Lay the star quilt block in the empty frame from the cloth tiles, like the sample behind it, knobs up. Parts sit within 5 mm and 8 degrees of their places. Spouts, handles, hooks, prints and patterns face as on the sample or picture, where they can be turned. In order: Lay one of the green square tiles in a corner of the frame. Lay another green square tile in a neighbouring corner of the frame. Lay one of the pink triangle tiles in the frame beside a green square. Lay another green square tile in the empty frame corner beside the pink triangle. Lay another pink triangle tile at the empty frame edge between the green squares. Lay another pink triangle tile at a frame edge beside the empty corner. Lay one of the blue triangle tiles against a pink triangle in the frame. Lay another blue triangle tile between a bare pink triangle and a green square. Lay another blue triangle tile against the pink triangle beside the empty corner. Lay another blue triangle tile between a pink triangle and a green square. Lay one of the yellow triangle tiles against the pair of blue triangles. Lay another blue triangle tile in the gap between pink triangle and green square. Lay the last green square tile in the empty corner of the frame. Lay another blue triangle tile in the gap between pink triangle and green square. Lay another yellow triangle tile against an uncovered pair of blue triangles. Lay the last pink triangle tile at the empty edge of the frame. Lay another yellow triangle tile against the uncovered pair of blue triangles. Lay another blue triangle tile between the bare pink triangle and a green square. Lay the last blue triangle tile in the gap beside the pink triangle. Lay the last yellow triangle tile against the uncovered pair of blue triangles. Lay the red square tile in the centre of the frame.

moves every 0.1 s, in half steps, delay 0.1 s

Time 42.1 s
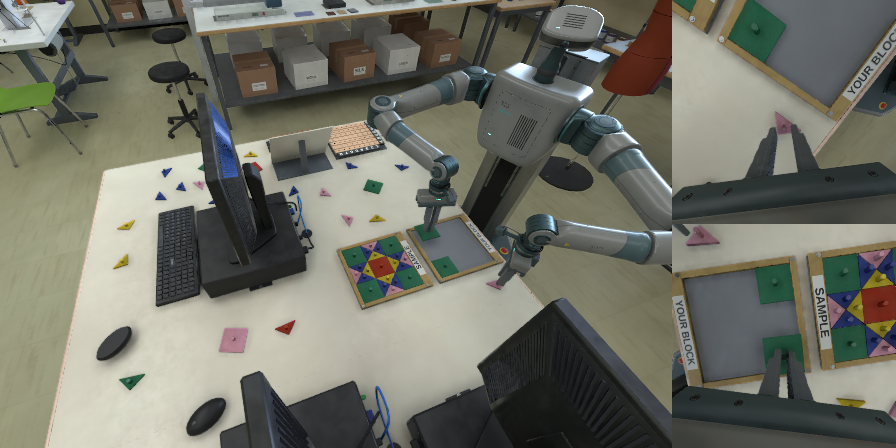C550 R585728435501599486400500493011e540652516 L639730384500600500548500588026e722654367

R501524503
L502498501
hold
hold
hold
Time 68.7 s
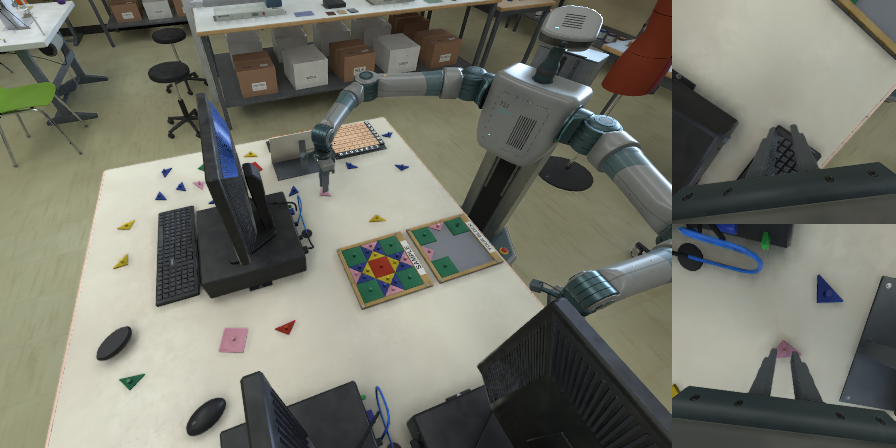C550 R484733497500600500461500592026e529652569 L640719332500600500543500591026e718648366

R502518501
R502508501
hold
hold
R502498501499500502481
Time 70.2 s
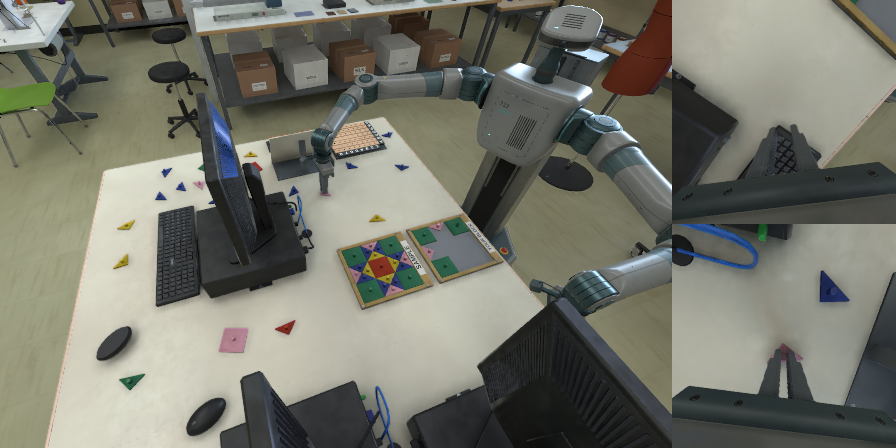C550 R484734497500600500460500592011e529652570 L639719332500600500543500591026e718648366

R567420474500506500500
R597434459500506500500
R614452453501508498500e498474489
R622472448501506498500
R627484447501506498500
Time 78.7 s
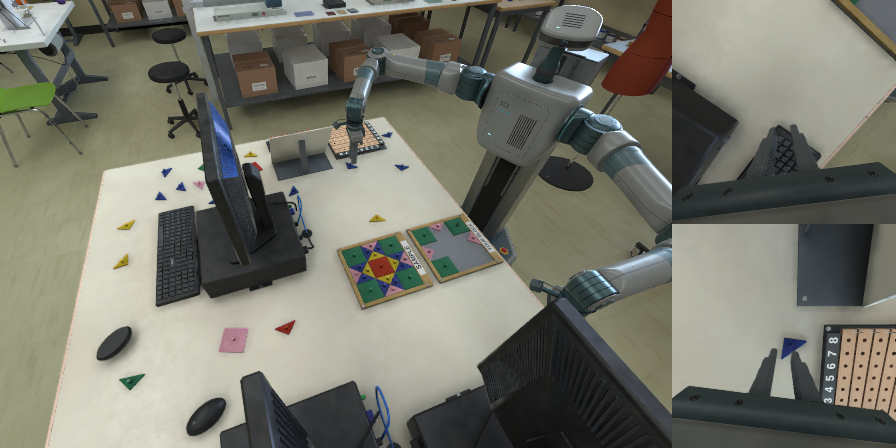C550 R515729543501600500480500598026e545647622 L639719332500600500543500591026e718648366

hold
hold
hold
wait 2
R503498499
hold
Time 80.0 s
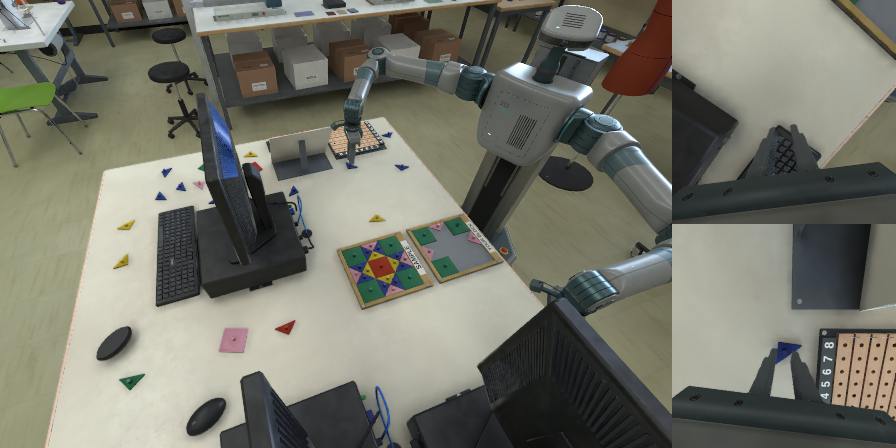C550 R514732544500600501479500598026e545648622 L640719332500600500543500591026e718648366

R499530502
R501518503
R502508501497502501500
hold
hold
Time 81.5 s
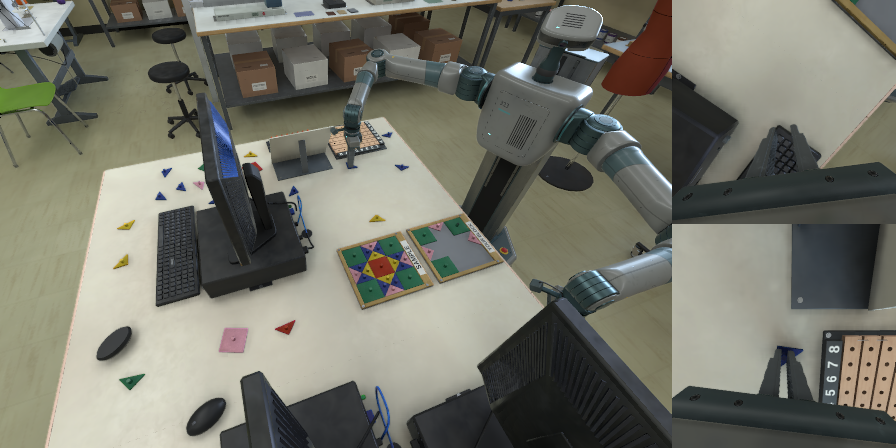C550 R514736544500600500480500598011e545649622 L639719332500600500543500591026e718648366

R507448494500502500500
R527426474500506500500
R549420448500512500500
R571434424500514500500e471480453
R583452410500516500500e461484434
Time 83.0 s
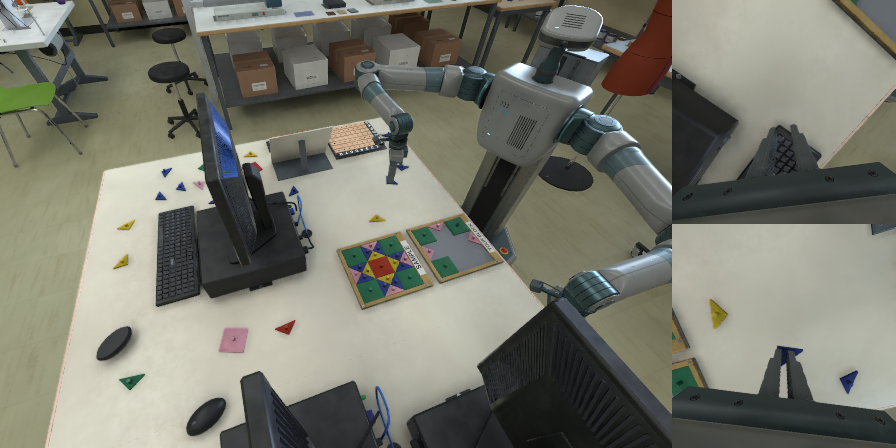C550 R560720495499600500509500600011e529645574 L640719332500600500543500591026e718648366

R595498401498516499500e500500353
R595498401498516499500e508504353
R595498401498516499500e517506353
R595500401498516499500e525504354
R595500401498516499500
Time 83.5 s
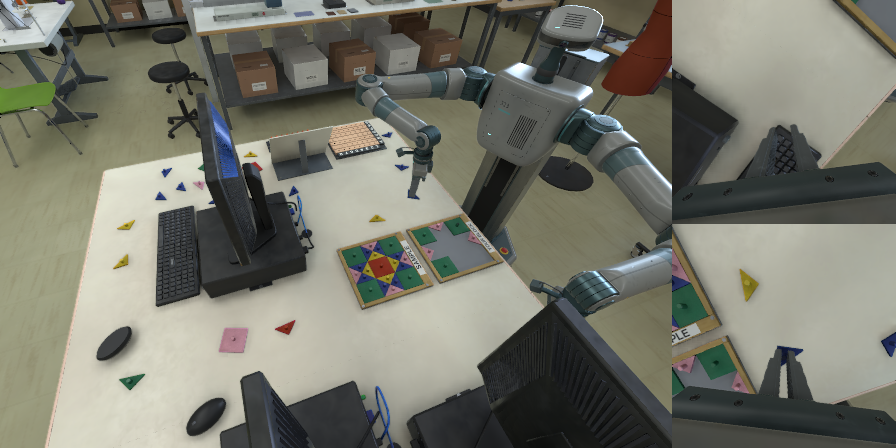C550 R579720473499600500521500598011e531645542 L640719332500600500543500591026e718648366

R595498401498516499500
R595500401498516499500
R592504402498516499500
R588514407498516499500
R580526417498516499500
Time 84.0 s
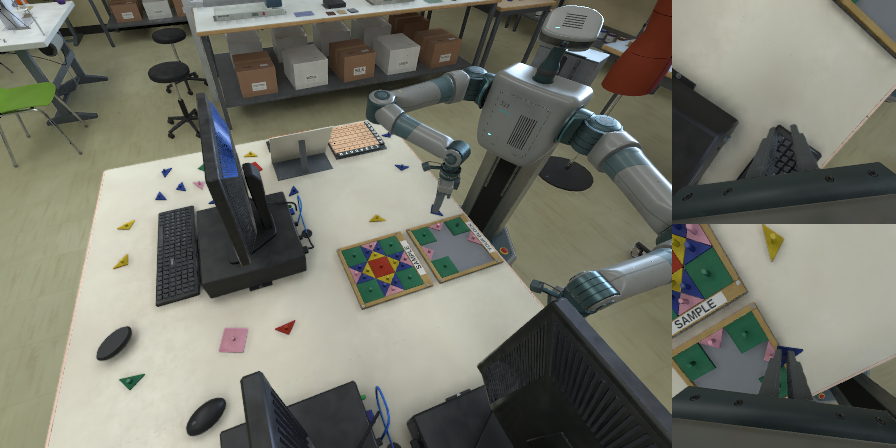C550 R599721452499600500532500595011e541647513 L640719332500600500542500591026e718648366

R560540437497516501500
R540550462497516501500
R520548482498512499500
R508540495498508499500
R502524501
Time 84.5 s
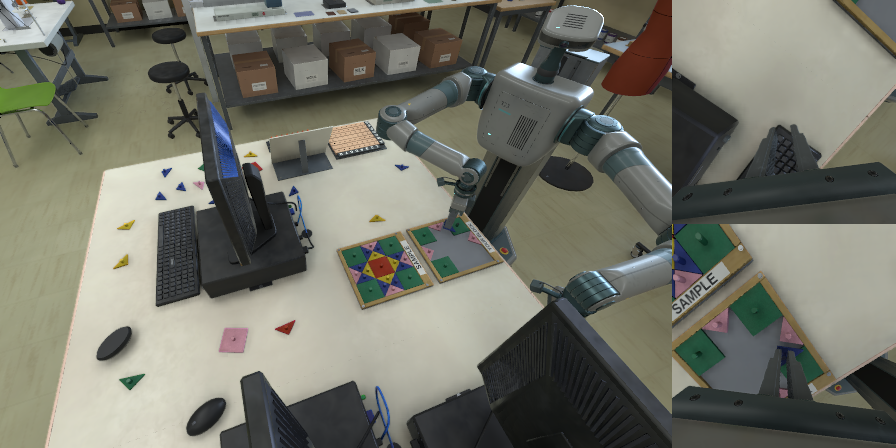C550 R608730443499600500542500591011e548654503 L640719332500600500543500591026e718648366

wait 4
R499498502
hold
R497498503
hold
hold
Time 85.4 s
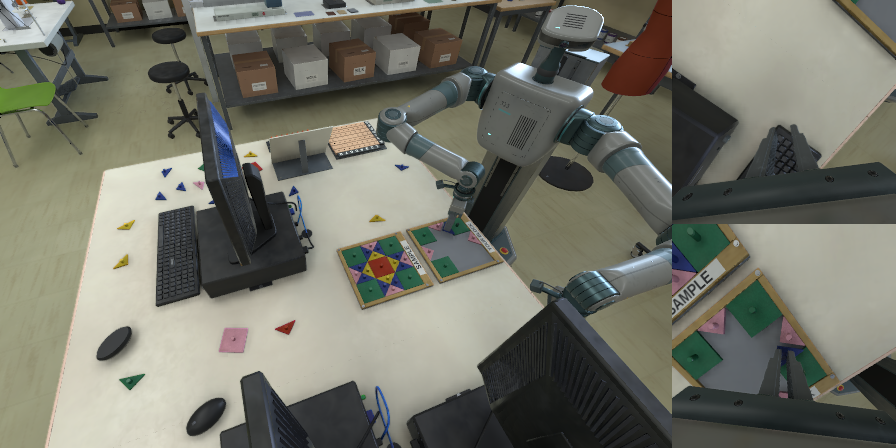C550 R608732443499600500542501591011e548655503 L640719332500600500543500591026e718648366

hold
hold
R500508504
R500516506
R501518509
R501512509
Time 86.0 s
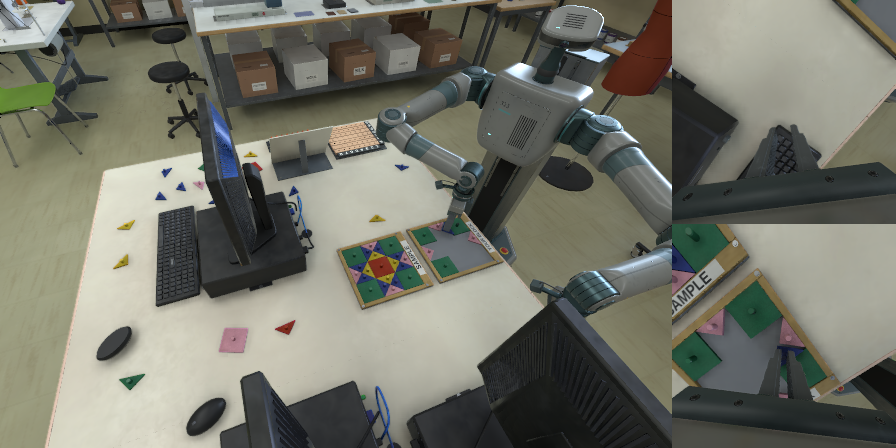C550 R607733444499600500542501591011e548656504 L640719332500600500543500591026e718648366

R501506509
hold
hold
hold
R501500503500500500510
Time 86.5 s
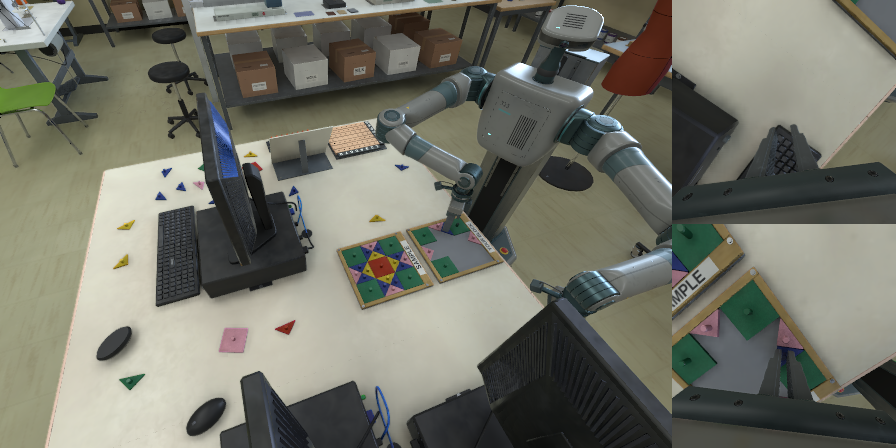C550 R607735445499600499542501591011e548656504 L640719332500600500543500591026e718648366

R501500503500500500506
hold
hold
R501494503 L500494506
R501472503 L497476531500498500500
R497444501500502500500e496464500 L493456557500494500500
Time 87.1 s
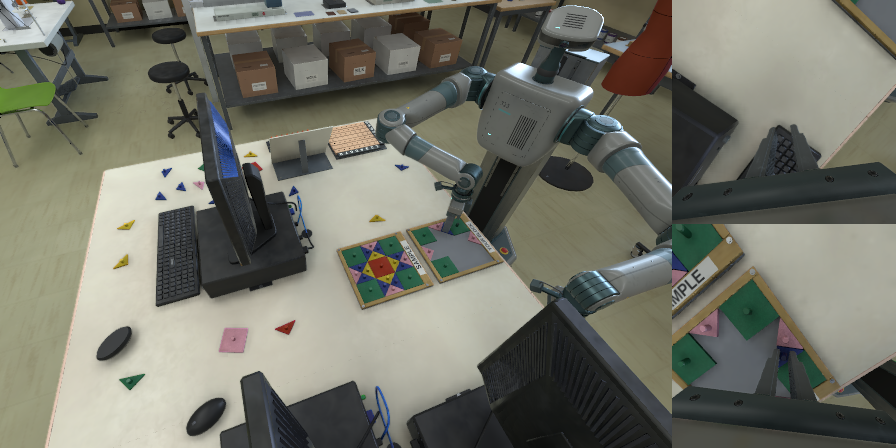C550 R608734445499600500542501591017e548656504 L639718333500600500542499591026e718648366

R490412498500504500500e492442503 L492438584500492500500
R477390493500508500509e492426505 L490432599500492500500
R453390482500508500500 L489432609500492500500
R429404473500510500500 L487436613500492500500
R414434468501510498500 L486442617500490500500
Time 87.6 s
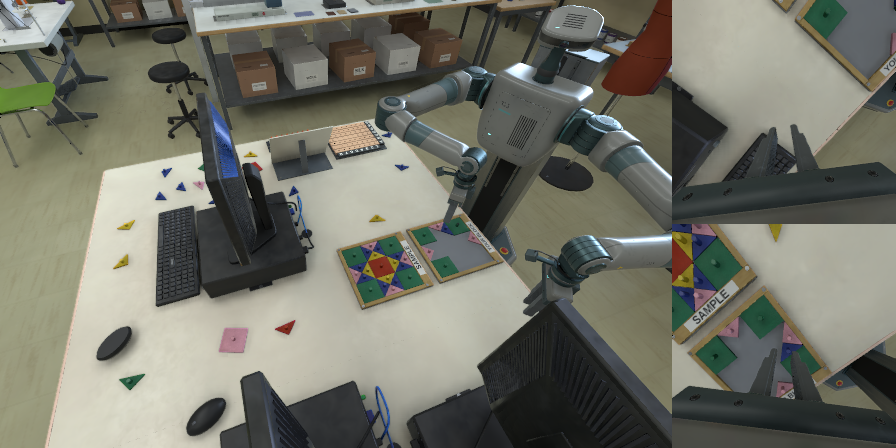C550 R601714442499600500547501588026e545643506 L637705353500600500537501593026e721643366

R416460468500510500500 L487450619503490499500e487478500
R440484477 L486458623503492499500e481478499
L488466624503492499500e475482499
R490498498 L488478617502492501500e470488499
L489486603502492501500
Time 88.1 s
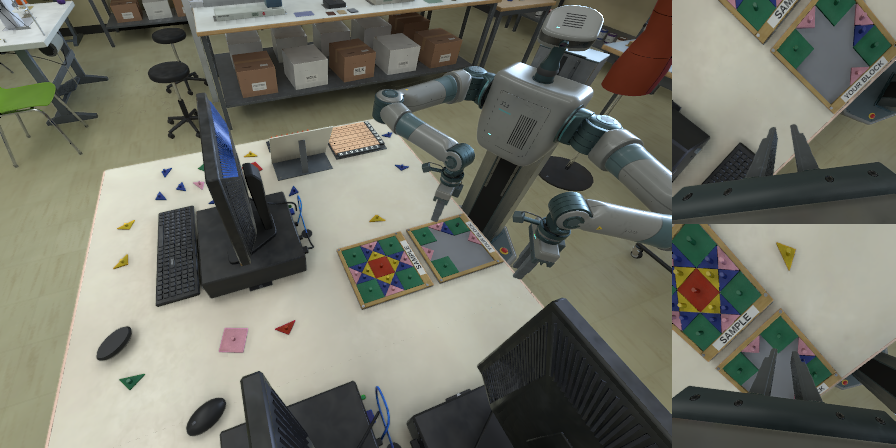C550 R589710437500600500550500586026e544640509 L634697377500600500531501595026e718639366

L493494570
hold
L499498515503498499500
hold
hold
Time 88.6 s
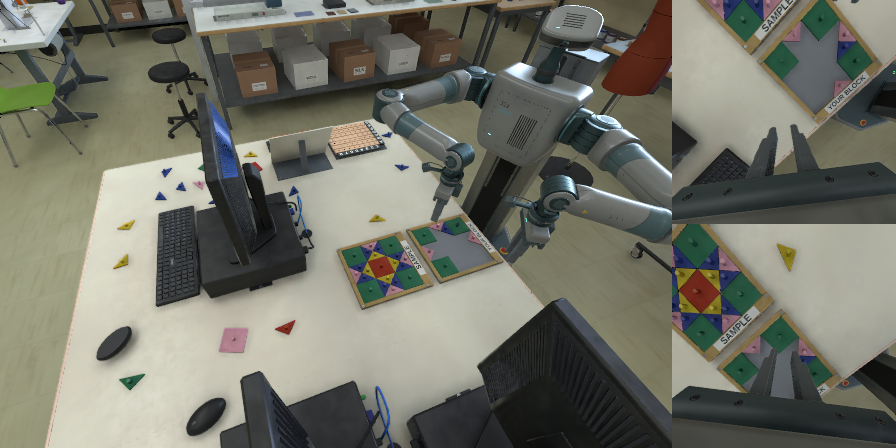C550 R589709437499600500550500586026e544640509 L633697386500600501528500596026e716639366

hold
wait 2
B499498500
B496494501
B494489502
B491484503
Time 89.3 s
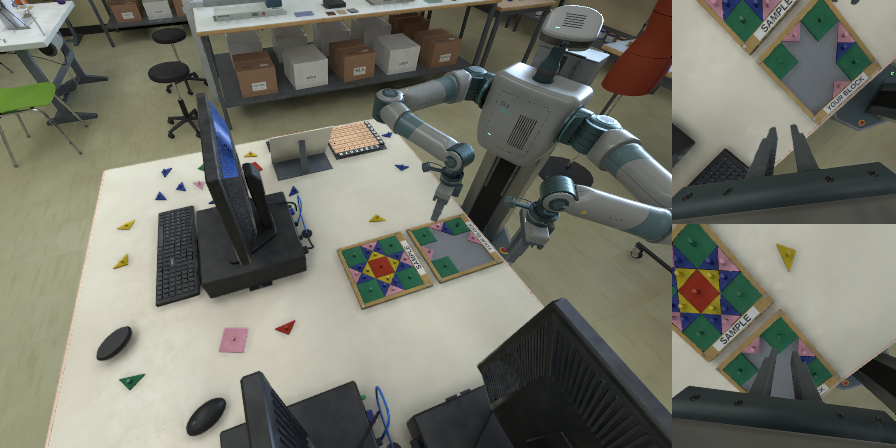C550 R589710439499600500550500586026e543640511 L633697387500600501528499596026e715639369

B489480503
B486476504
B484472504
B481468505
B479464506
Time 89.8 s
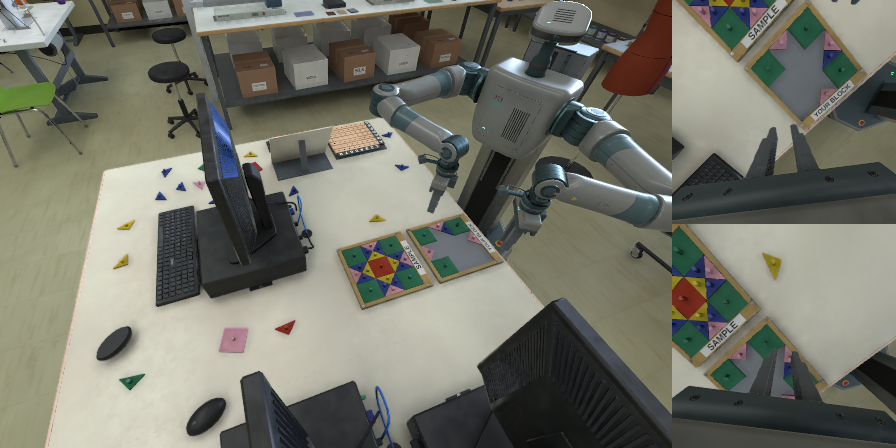C550 R588710452499600500549500587026e541640525 L632697401500600501527499596026e715639385

B477460506
B476456507
B474453507
B472450508
B470448508
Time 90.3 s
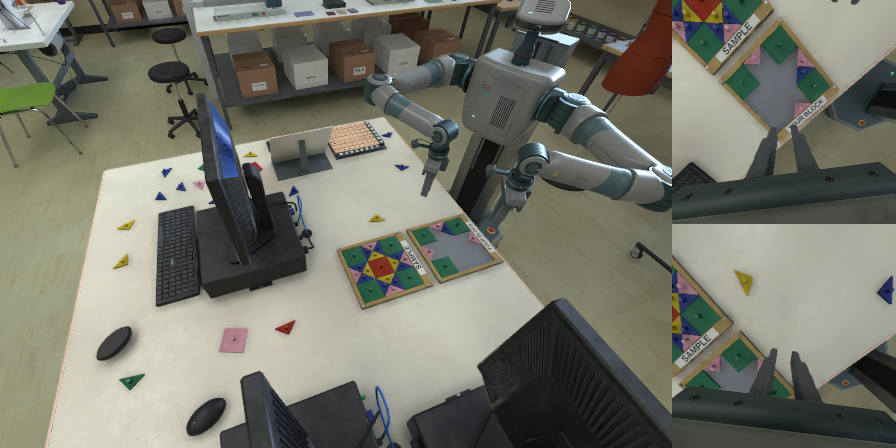C550 R584710475499600500547500588026e535640548 L630697425500600501524499597026e713639412

B468445509
B467442509
B466440510
B465439510
B464437510
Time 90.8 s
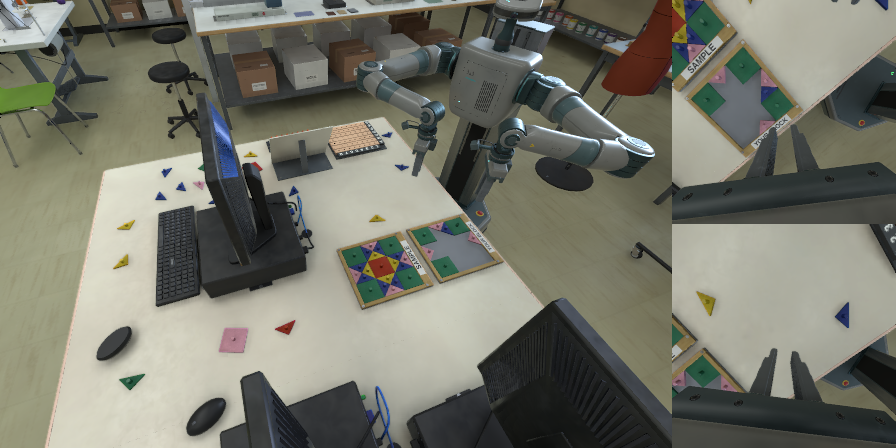C550 R580709506499600500544500590026e528640577 L627697458500600501521499598026e711639448

B464435510
B464435510
B463434510
B462434511
B462434511
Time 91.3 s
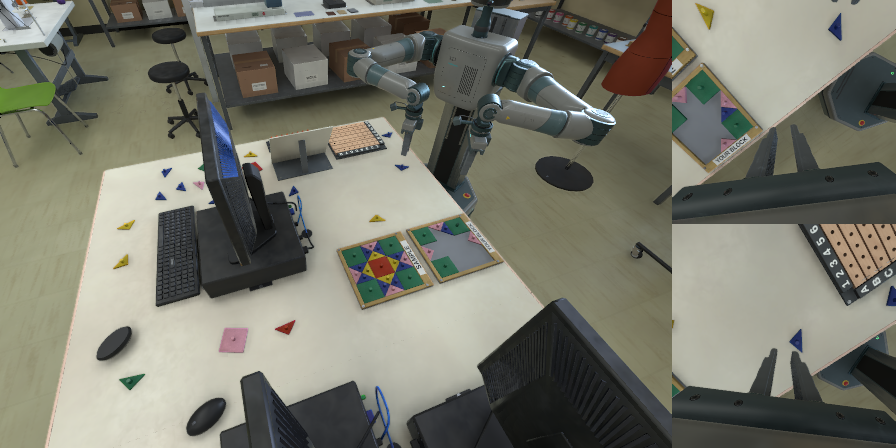C550 R573710541499600500540500591026e518640611 L622697495500600501517499599026e706639489

B463434510
B464435510
B464436511
B464437510
B465438510
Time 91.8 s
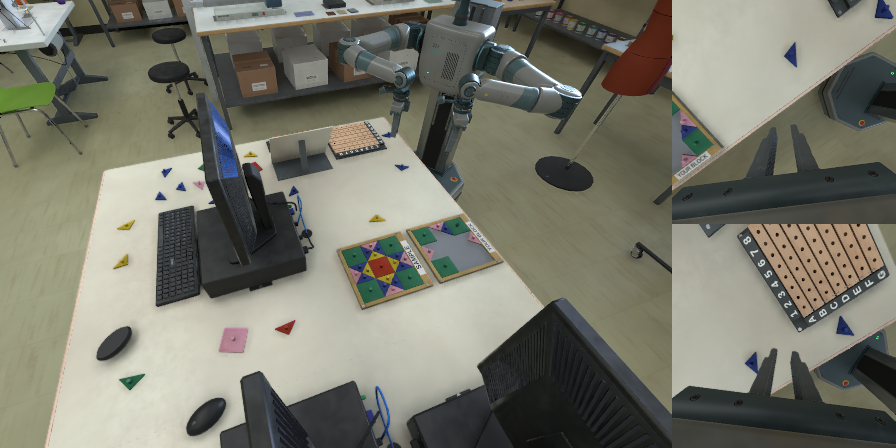C550 R564710576499600500537500593026e507640643 L616697532500600501513499599026e699639529

B466441509
B468443509
B469445509
B471448509
B472451508
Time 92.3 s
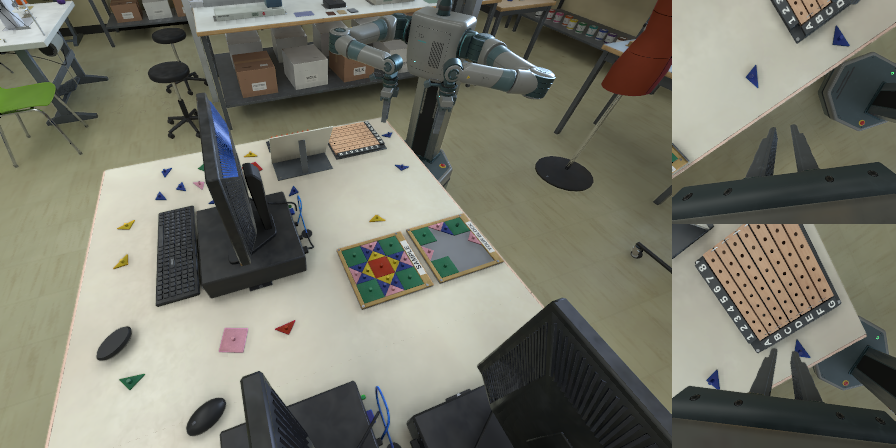C550 R556709607499600500533501594026e497640671 L609697564500600501510499600026e693639563

B474454507
B475457506
B477461506
B480465506
B482468505
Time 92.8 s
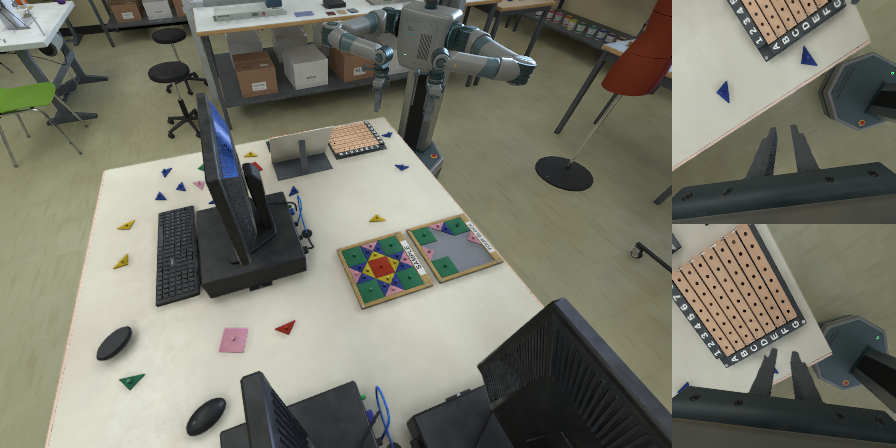C550 R549709630499600500531501595026e488640691 L602697589500600501507499600026e687639589

B484472504
B487477504
B490482503
B492486502
B494490502
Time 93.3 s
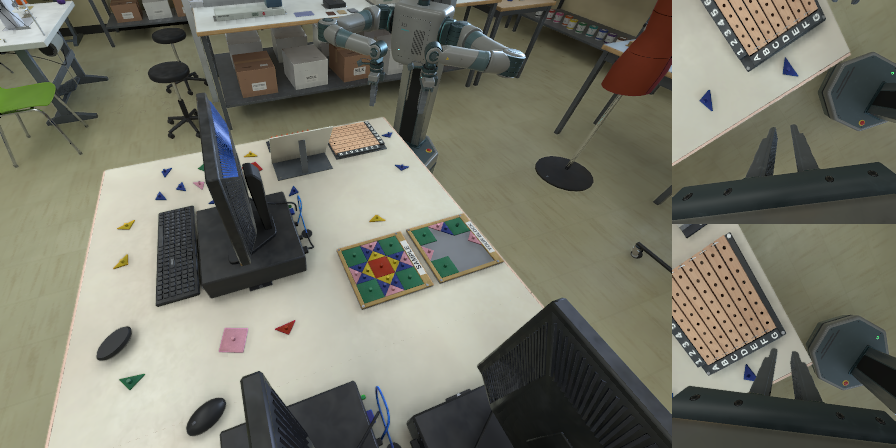C550 R544709642499600500530501595026e484640702 L599697602500600501506499600026e683639602

B497494501
hold
B502497500
B505494502
B509490503
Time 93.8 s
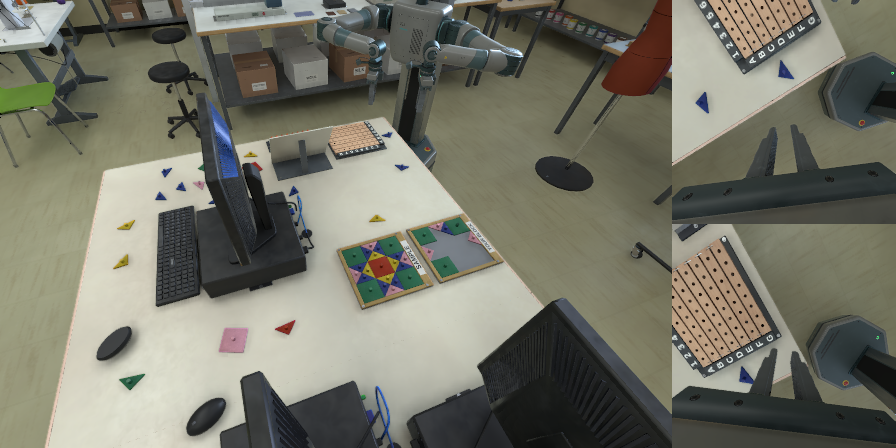C550 R543709644499600500529500596026e482640703 L598697604500600501506499600026e682639603

L496496505498500499500 B512487503
B515483503
L499498502 B518480504
B521477505
B524474506
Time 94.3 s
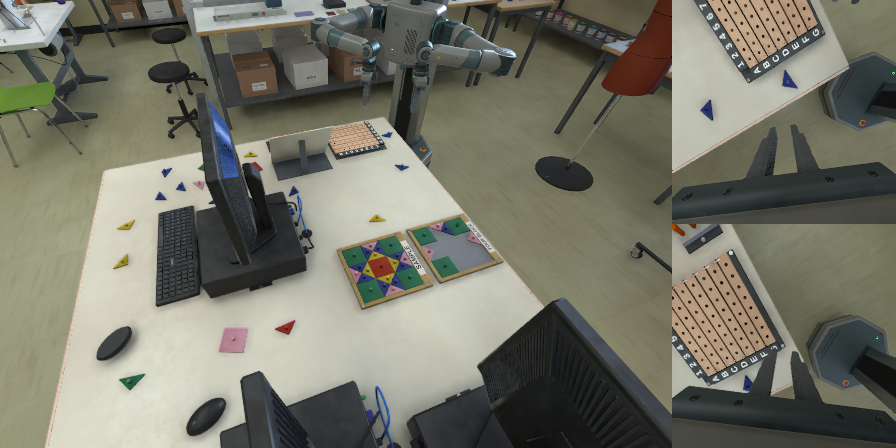C550 R533709642499600500528501596026e470640700 L588697603500600500504500600026e671639603

B527471507
B530468507
B532465507
B534463508
B537460509
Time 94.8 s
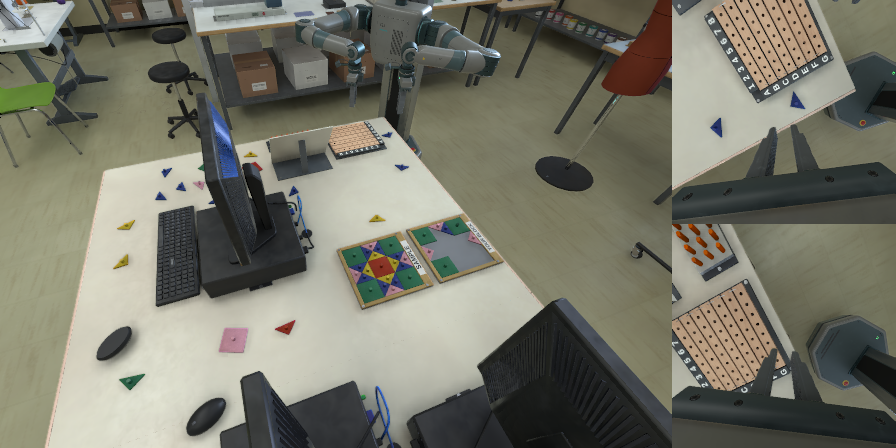C550 R513709637499600500526500597026e448640693 L569697599500600500502500600026e651639602

B539458510
B541455510
B543454510
B545452511
B546450511
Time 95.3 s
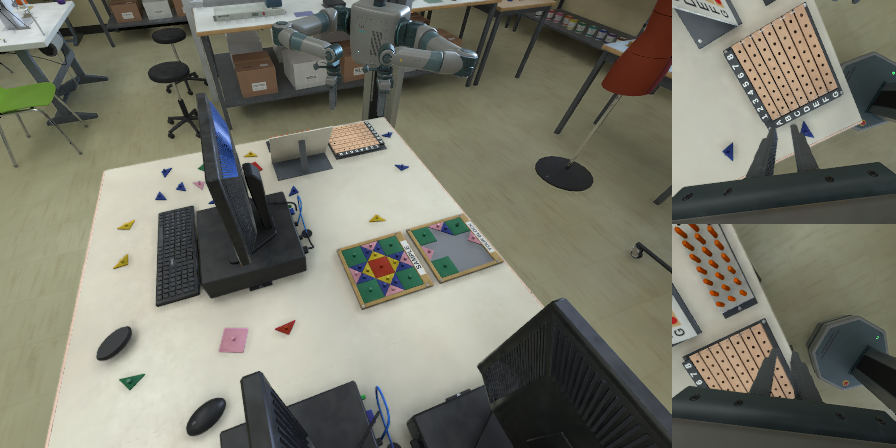C550 R486709629499600500522501598026e418640683 L543697594500600500498500600026e625639599

B547448511
B548447512
B550446512
B551445512
B551445512
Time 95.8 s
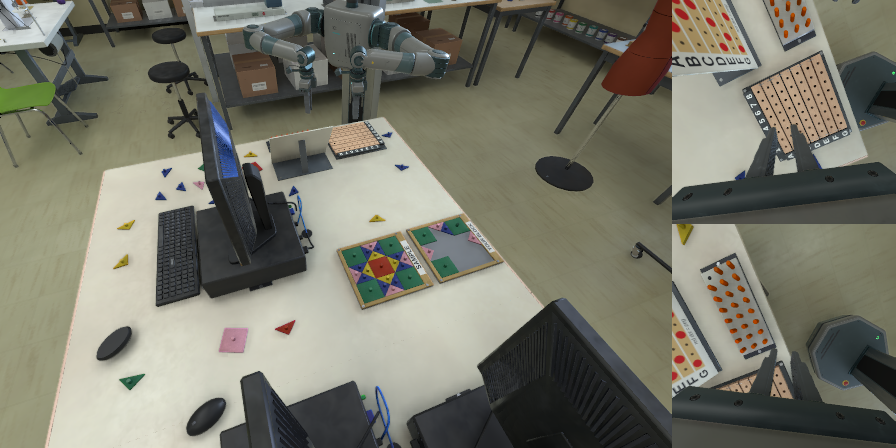C550 R454709619499600500518501598026e382640669 L513697586500600500494500600026e593639595

B551445513
B552444513
B552444513
B552444512
B552444512
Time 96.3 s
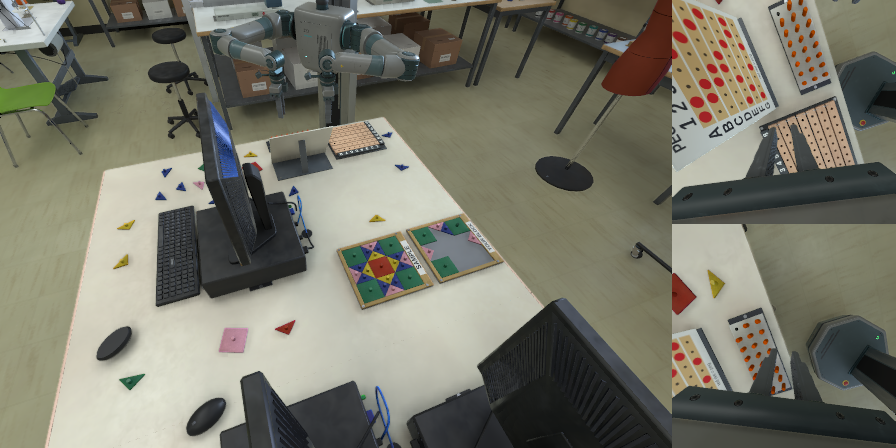C550 R420709607499600500513500599026e346640653 L480697576500600500489500599026e560639589

B551445512
B550446512
B549447512
B548448512
B547449511
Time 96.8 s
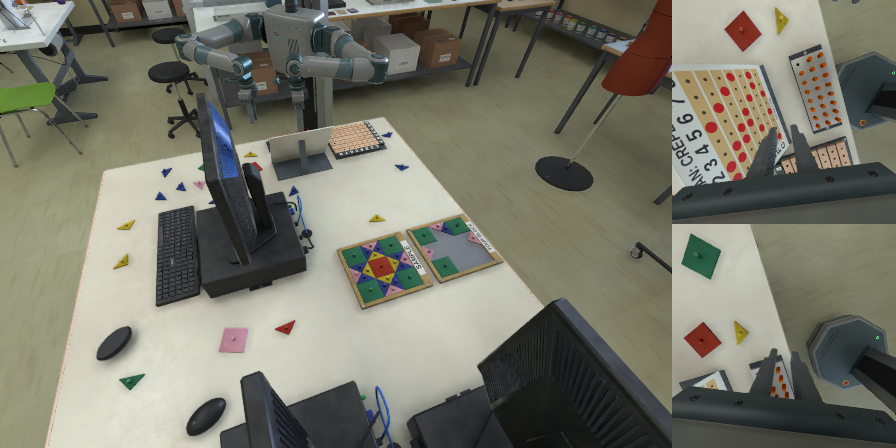C550 R387709593499600500509500600026e312640636 L449697565500600500484500599026e529639582

B545451511
B543453511
B542455510
B540456509
B538459509
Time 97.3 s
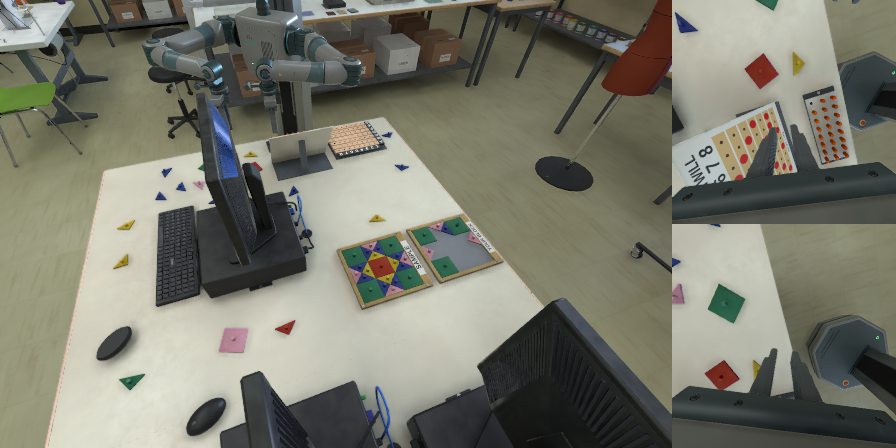C550 R359709580499600500505501600026e283640620 L422697554500600500480500598026e502639574

B535462509
B533464508
B530466507
B528470507
B525473506
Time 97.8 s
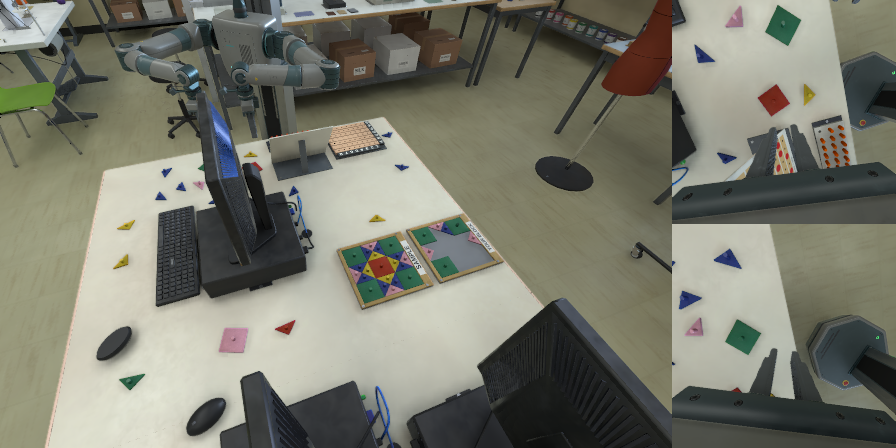C550 R338709569500600500502500600026e262640608 L402697545500600500477500597026e482639568

B522476505
B519479505
B516482504
B513485503
B510489503
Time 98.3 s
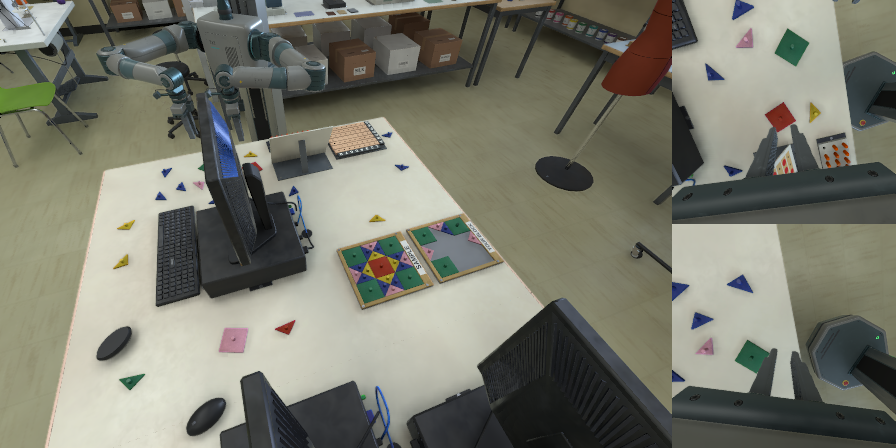C550 R326710562500600500500500600026e250640600 L390697540500600500476500597026e470639564

B507492502
B504496501
hold
hold
hold
